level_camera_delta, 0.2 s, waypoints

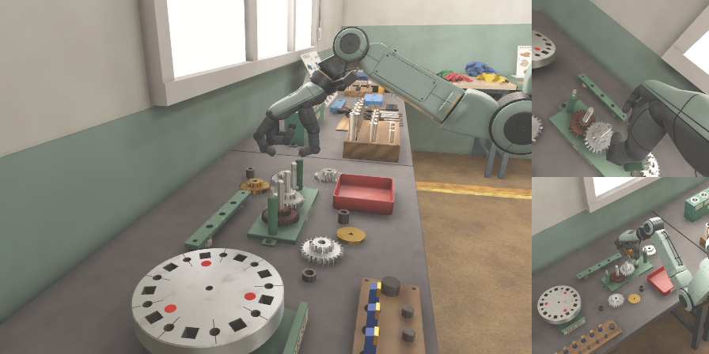R 44 263 785, -3 100 -8, -100 -3 7, 30, tips 22 22 130, 22 90 131, 8 52 89, -14 48 80. Base. Camera 395, 0 37 93, 100 1 0

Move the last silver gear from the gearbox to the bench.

R500540490499500500499t500500500i500500500m500500500r500500500 B500500500
